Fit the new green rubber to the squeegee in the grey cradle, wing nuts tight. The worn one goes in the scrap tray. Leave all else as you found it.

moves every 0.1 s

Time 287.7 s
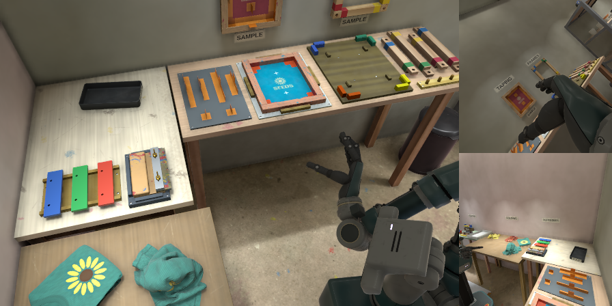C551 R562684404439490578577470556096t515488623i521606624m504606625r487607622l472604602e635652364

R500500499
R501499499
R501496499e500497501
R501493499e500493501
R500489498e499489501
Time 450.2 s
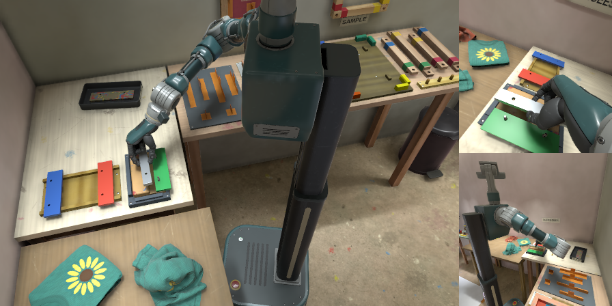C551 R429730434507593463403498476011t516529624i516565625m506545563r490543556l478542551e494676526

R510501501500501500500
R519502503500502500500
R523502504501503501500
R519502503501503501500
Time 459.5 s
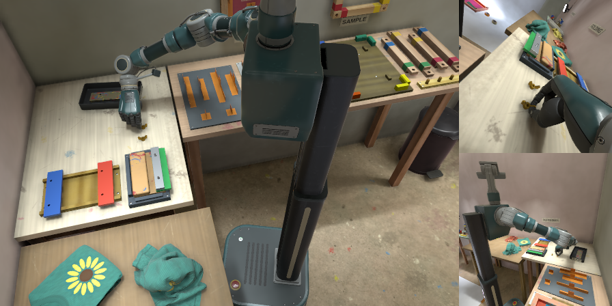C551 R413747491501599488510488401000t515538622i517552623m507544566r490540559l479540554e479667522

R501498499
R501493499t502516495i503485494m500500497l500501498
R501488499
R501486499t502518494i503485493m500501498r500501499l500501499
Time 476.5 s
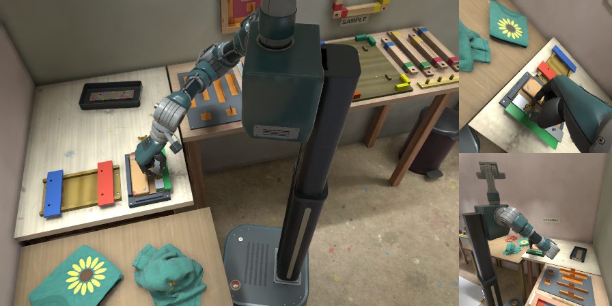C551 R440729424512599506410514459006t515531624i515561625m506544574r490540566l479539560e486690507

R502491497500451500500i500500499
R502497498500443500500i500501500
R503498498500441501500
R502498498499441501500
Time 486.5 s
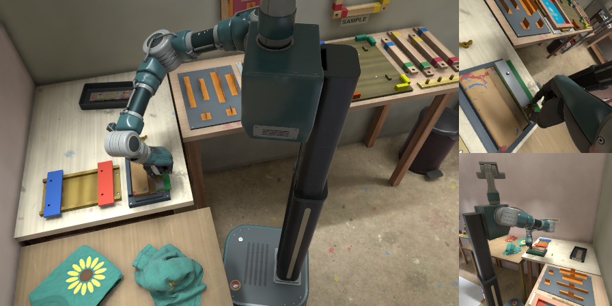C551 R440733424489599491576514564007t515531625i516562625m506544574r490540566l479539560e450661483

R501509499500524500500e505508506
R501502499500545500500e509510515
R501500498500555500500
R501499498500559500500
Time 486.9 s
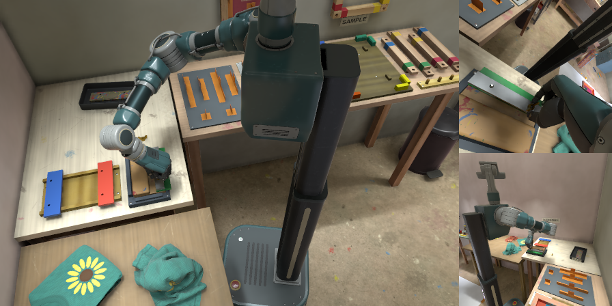C551 R440734424486599500599514507007t514531625i516562625m506544574r490540566l479539560e454665488

R501499498499559500500
R500499498499559500500
R500500498499559500500
R500500498500559500500
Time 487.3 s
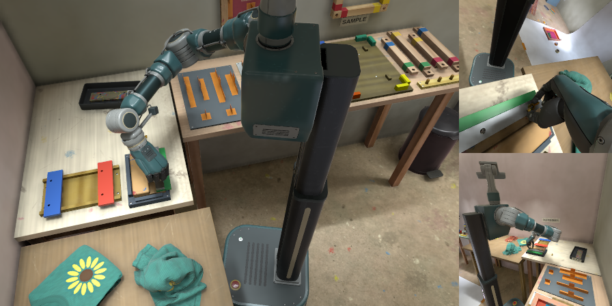C551 R440734424490599510572514432008t514531625i516562625m506544574r490540566l479539560e463671500

R500499499500559500500i499500501
R500499499500559500500t502501500
R500499499499559500500t502501499
R500500499499559500500
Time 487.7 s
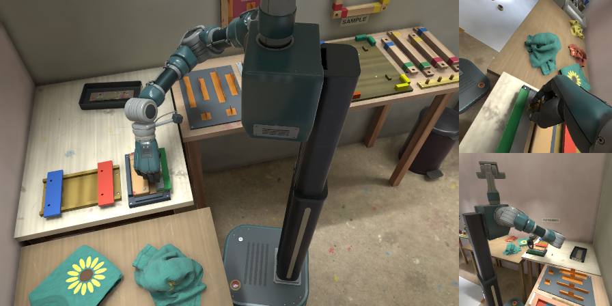C551 R440734424501599514499514401007t514531624i515563626m506544574r490540566l479539560e474675511

R500500499500558500500i500499499
R500500499500557500500t502501500
R500500499500558501500i500498499
R500499499501559501500
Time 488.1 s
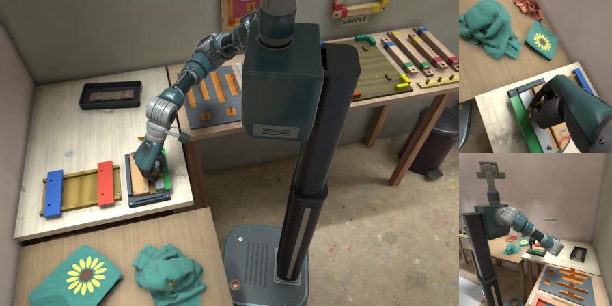C551 R440734424511599509427514433007t515532624i515563626m506544574r490540566l479539560e484683513

R500498500501558500500t501500500
R500491499501535501500
R500482499501504501500
R500481499501473501500
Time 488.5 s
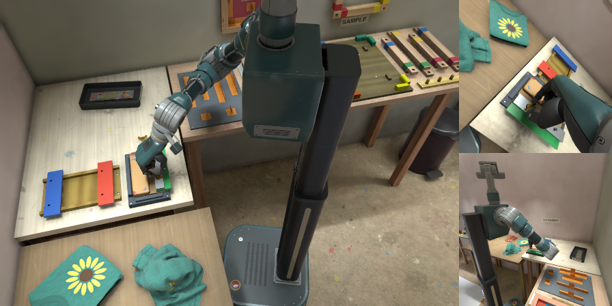C551 R440730424513599506409514460006t516531624i515562625m506544574r490540566l479539560e488691507

R501489499501453501500t500500501
R502496498500443501500t499500500i500501500
R502498498500440500500t499500500
R502499498500440500500
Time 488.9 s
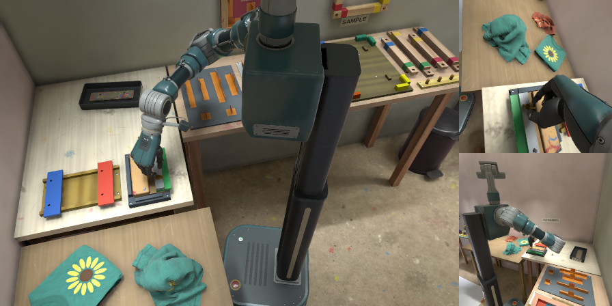C551 R440728424507599513454515413006t516531624i516562625m506544574r490540566l479539560e480679514

R502499498500440500500
R503500498500440500500
R502500499499440500500
R502500499499440500500
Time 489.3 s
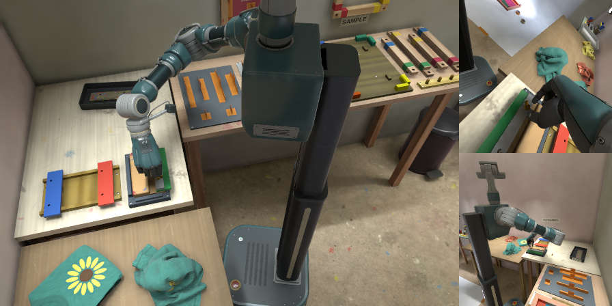C551 R440728424494599513543514411007t515531624i516562625m506544574r490540566l479539560e470672509

R502500499500440500500
R503500499500440501500
R503500499500441500500e474487468
R502500500501441500500
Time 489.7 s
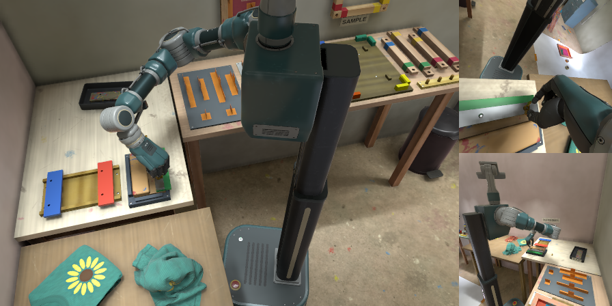C551 R441728424487599504595514472007t515531624i516562625m506544574r490540566l479539560e459668498

R501500500501441501500e477483468
R501501500500440501500
R500502501500441501500
R501509500501453500500
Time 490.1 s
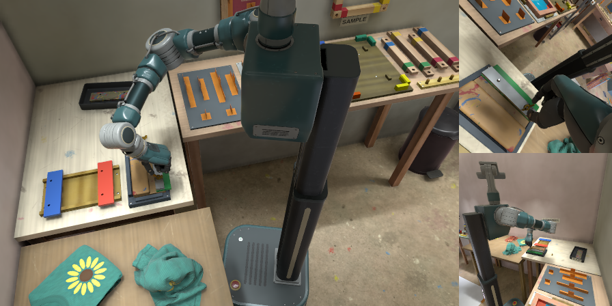C551 R440729424488599492585514550007t515531624i516562625m506544574r490540566l479539560e451662486

R501518499501469500500
R501518499500497500500
R501510499500523500500
R501502499500543500500e508509514
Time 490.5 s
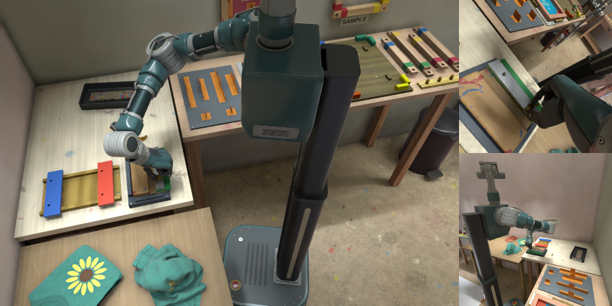C551 R440734424488599494588514546007t515531624i516562625m506544574r490540566l479539560e452664484

R501500498500553500500
R500499498500558500500
R500499498500560500500
R500499499500560500500
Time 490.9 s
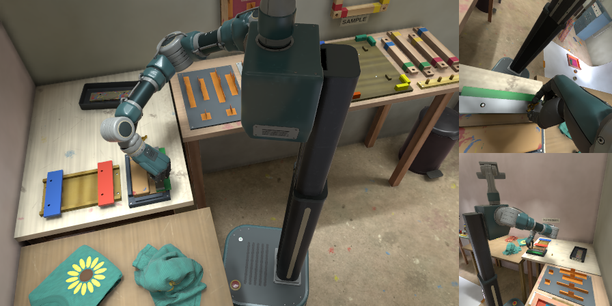C551 R440734424487599505594514469007t514531624i516563625m506544574r490540566l479539560e458669493

R500499499499559500500
R500499499499559500500
R500500499500559500500
R500500499500560500500t502500500
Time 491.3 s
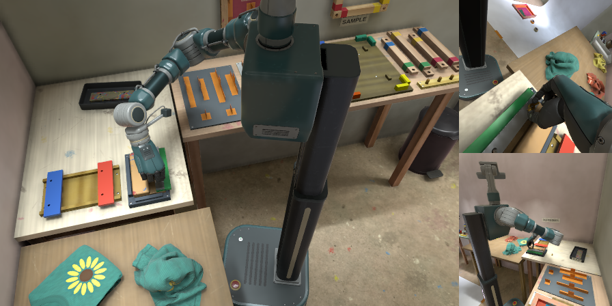C551 R440734424493599513549515414007t514531624i516563625m506544574r490540566l479539560e468674506

R500499498499560500500i499499500
R500499499499559500500
R500500499500559500500t502500501
R500500499500559501500
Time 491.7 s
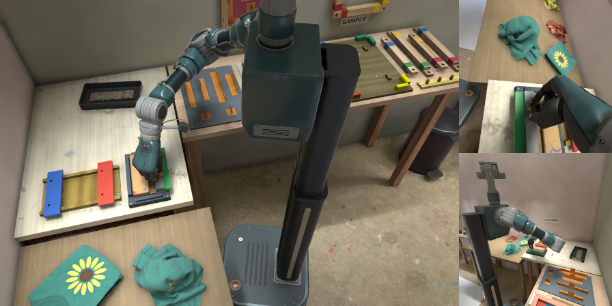C551 R440734424507599513460515409007t515531625i515563626m506544574r490540566l479539560e479679513

R500500499500559501500t502500501
R500500500501559500500t502500500
R500500500501559500500i500498500
R500499500501542501500i500498499
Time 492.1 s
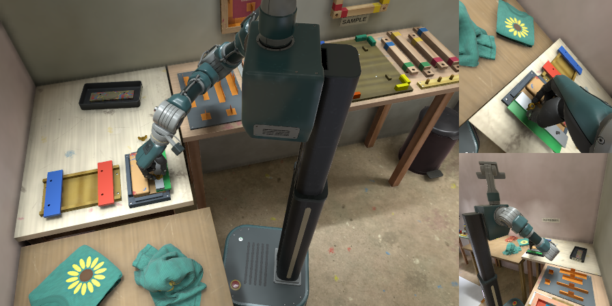C551 R440734424514599504407515466008t516531625i515563626m506544574r490540566l479539560e489691507

R500499500501519501500
R500499500501504501500i500498499
Rt500501499
Rt499501499
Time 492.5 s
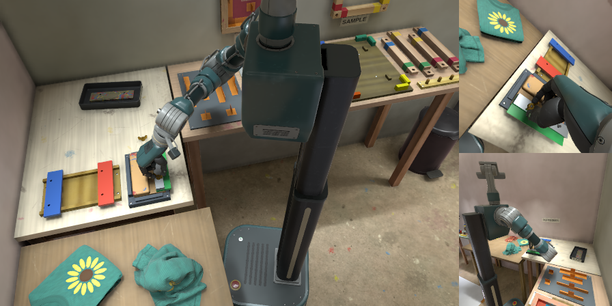C551 R440734424513599504405514474007t517531625i515562625m506544574r490540566l479539560e490694504

hold
R501497499500497500500t499500500
R501487498500490500500
R501481498500479500500
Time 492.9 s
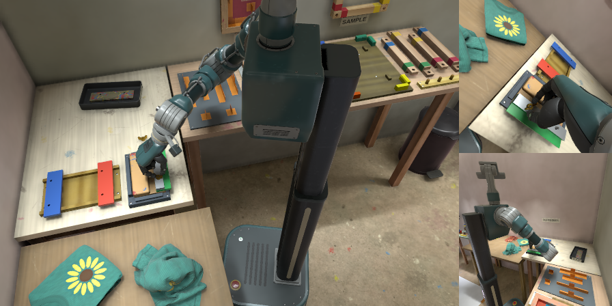C551 R440733424513599504406514468006t515531624i515562625m506544574r490540566l479539560e489693505

R502485498500462500500
R502493498500448500500i500501500
R501497499500442501500
R501498498500441501500
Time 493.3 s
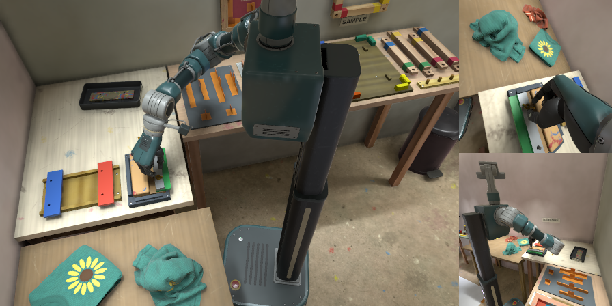C551 R440728424506599513452514413006t515531624i516561625m506544574r490540566l479539560e482682513

R502499498500441500500
R502499498500441500500
R502499498499440500500
R502500498499440500500
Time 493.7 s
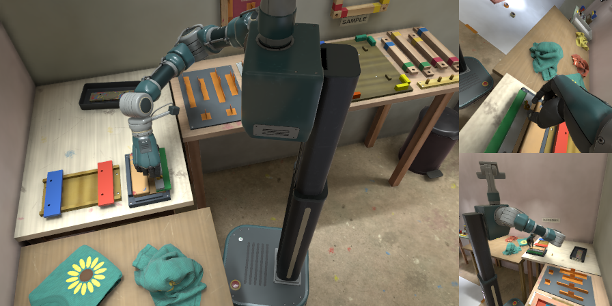C551 R440728424495599513532514406007t515531624i516561625m506544574r490540566l479539560e472673511

R502500499500440500500
R503500499500441500500
R502500499500441500500
R502500500501440500500
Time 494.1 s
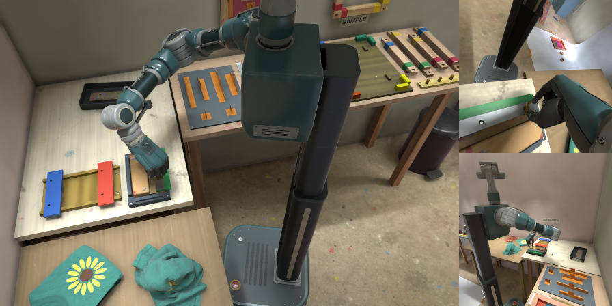C551 R440728424488599506586514451007t515531624i516561625m506544574r490540566l479539560e461670499

R501500501501440501500
R501500500500441501500
R501501500500441501500e480480472
R501505500501445500500e481475476
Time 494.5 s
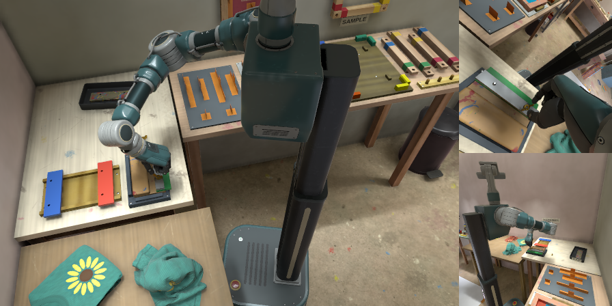C551 R440728424487599495594514531007t515531624i516561625m506544574r490540566l479539560e453665488

R500513500501458500500e487484481
R501519499500479500500
R501515499500508500500
R501506499500532500500
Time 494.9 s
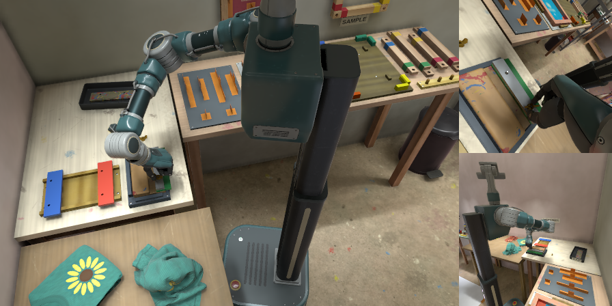C551 R440734424489599492579514559007t515531624i516561625m506544574r490540566l479539560e450662483

R501501499500548500500
R501500498500556500500e514512524
R501500498500559500500e519516528
R501499498500559500500
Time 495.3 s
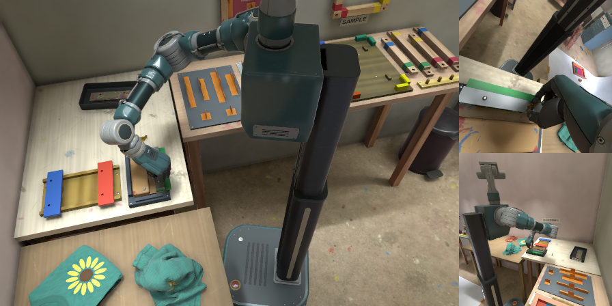C551 R440734424486599503597514481007t514531624i516562625m506544574r490540566l479539560e456668492

R500499498500559500500i499501501
R500499499500560500500
R500500499499560500500
R500500499499559500500
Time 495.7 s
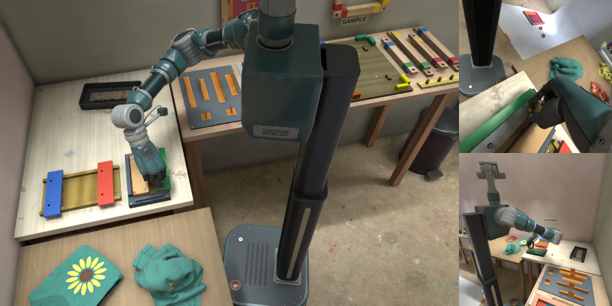C551 R440734424492599512559515421008t514531624i515563626m506544574r490540566l479539560e467673504

R500500498499559500500t502501500
R500500498500559500500
R500499499500558500500i500499499
R500499499500557500500t502500500
